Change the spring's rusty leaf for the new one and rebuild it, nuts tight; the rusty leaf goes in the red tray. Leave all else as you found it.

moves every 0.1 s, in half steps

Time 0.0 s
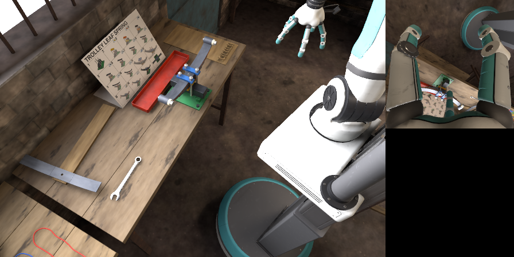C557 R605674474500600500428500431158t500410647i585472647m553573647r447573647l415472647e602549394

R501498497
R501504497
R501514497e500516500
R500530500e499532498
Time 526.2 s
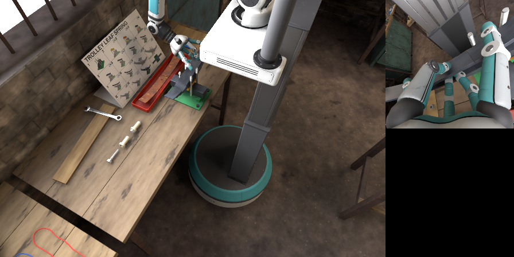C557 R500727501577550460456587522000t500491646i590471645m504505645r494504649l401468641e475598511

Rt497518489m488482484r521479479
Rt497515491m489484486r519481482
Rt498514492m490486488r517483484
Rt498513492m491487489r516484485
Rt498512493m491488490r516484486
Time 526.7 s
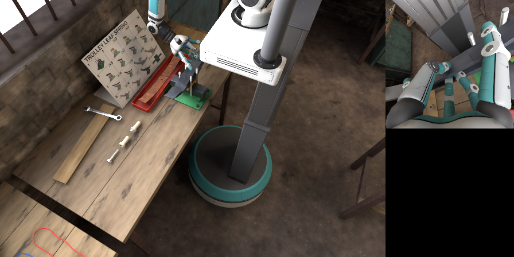C557 R500727501577550460455587522000t500491646i590471645m504505646r494505649l401468641e475598511

Rt498512493r515485487
Rt498511493
Rt498511494m492488491
Rt498511494r513486489
Rt498511494
Rt498511494
Rt498511494
Rt498511494r514486488
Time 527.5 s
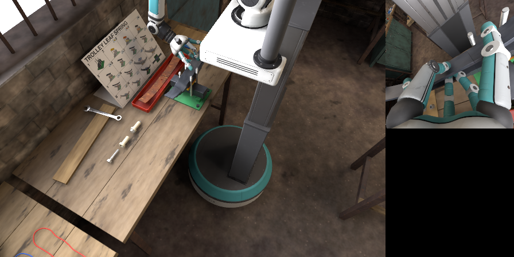C557 R500727501577550460455587522001t500491647i590471645m504506646r493505649l401468641e475598511

Rt498511494
Rt498511494r513486489
Rt498511493
Rt498511493
Rt498510494r514486488
Rt498510494
Rt499510494r513487489
Rt499510494
Rt499510494
Rt499510494
Rt499510494
Rt499510494m491488490
Rt499510494
Rt499510494
Rt499510494
Rt499510494
Rt499510494
Rt499510494
Rt499510494
Rt499510494
Rt499510494
Rt499510494
Rt499510494
Rt499510494m491487489
Rt499510494
Rt499510494
Rt499510494
Rt499510494
Rt499510494
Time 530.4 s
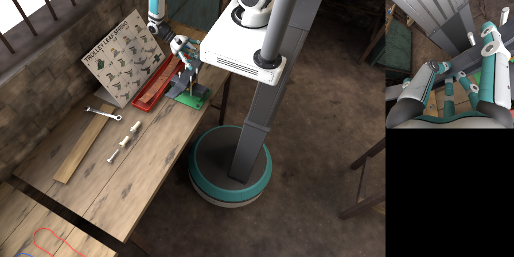C557 R500727500577550460455587522001t500490646i590471645m504505646r494505649l401468641e475598511

Rt499510494
Rt499510494
Rt499510494
R503500501499500503500t499510494
R501500502499500504500t499510494
R500500500499500504500t499510494
Rt499511495
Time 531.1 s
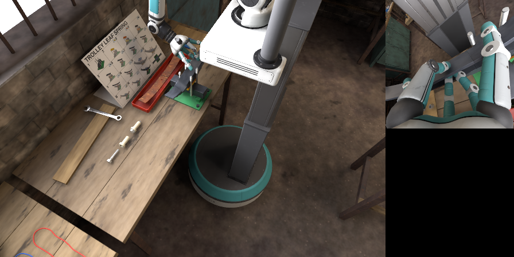C557 R500727500576551460453586521000t500490646i590471645m504505645r493504649l401468641e475597511

R503502501501500502500t499511495
R503502501501500502500t499511495
Rt499514492m492491493r512488490
Rt499514491
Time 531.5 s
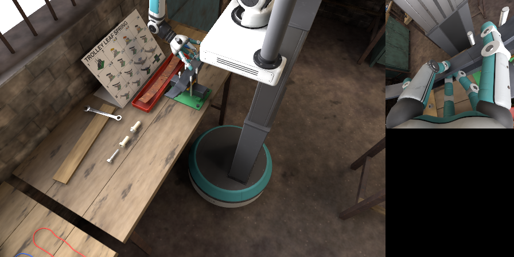C557 R500727501576552460453586522000t500489648i590471645m505504645r494504648l401468641e475597511

Rt499514491
Rt499514491
R501502502t499514492
R499502503t499515492
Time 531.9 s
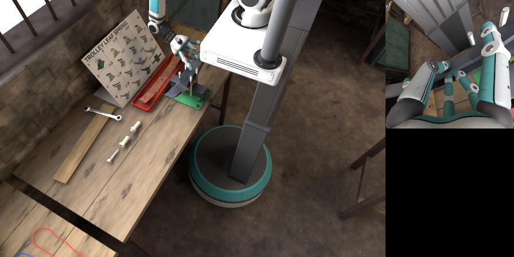C557 R500727500576552460453586522000t500488647i590471645m505503645r494503648l401468641e475597511

Rt499515491
R497502503t499515491
Rt499515491
Rt499516491
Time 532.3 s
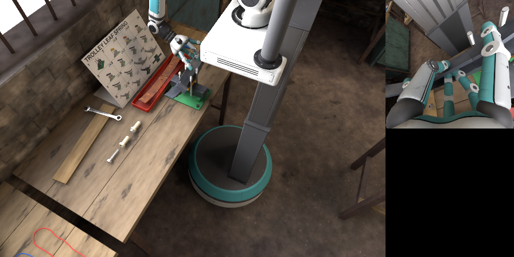C557 R499727501576552460453586521001t500487648i590471645m505503645r494502648l401468641e475597511

Rt499516491
Rt499516491
Rt499516491
Rt499516491
R499502503497500499500t499516491
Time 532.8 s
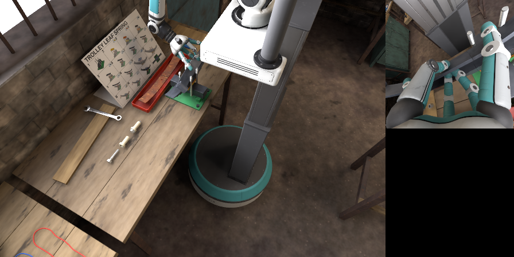C557 R499727501576552460453586522001t500487648i590471645m505503645r494502648l401468641e475597511

Rt499516491
R499502503497500497500t499516491
R499502503496500495500t499516491
R499504503496500495500t499516491
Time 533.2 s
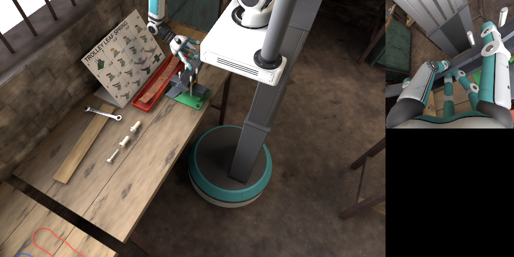C557 R499728501577548459456588519001t500487648i590471645m505503645r494502648l401468641e475600512

R499504503495500498500t499516491
R499502503495500498500t499516491
R499502503496498495500t499516491
R499504503496498495500t499516491
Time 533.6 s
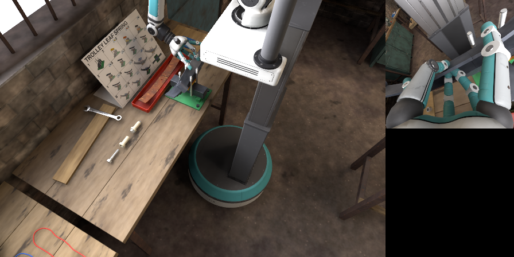C557 R499728501579544457459590517001t500487648i590471645m505502645r494502648l402467641e474603512

R501504502494500496500t499516491
R501502502494500496500t499516491
R501502502496500495500t499516491
R501502502497500497500t499516491
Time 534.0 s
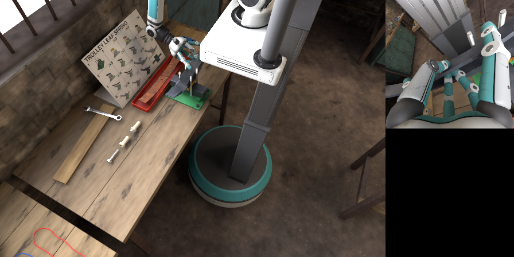C557 R499728501581540456462592514001t500487648i590471645m505502645r494502648l401468641e474606512

R501502502497500499500t499516491
Rt499515491r514488489
Rt499515492r513489490
Rt499515492
Rt499515492
Rt499515491
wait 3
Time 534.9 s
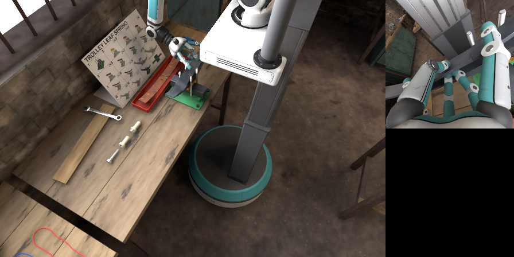C557 R499728501581539455463592513000t500487648i590471645m505503645r494502648l401468641e474607513

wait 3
Rt499505496m500499500r501500500l497499498
Rt500495500m500499500r500499500
Rt500495500m500500499r500499500
Rt500494500l497499498
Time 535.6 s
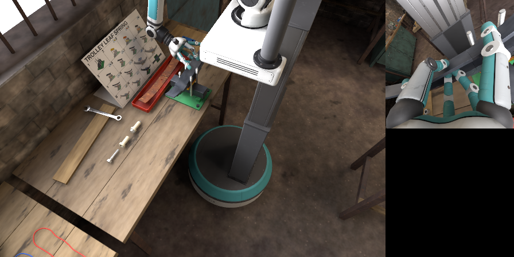C557 R499729501581539455463592513004t500483648i590471645m506503645r493502649l399467639e474607513

Rt500494500r501500500
Rt500494500m498500500
Rt500494500
Rt500495500
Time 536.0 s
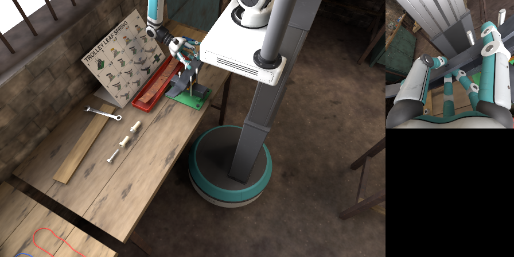C557 R499729501581539455463592513009t500476648i590471645m506503645r493503649l397467638e474607513

hold
hold
Rr501500500
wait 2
R499498503
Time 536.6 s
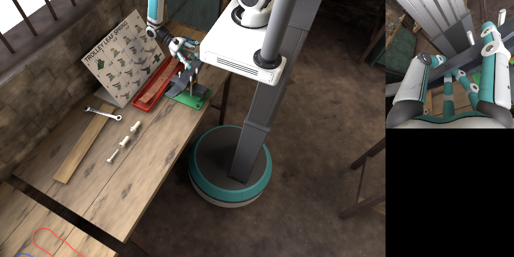C557 R499729501581539456463592513012t500473648i590471645m505503645r492503649l397467638e474607513

R495498504r501500500
R495502504t500501500
R495502504t500501499
R495500504t500502499r501499499
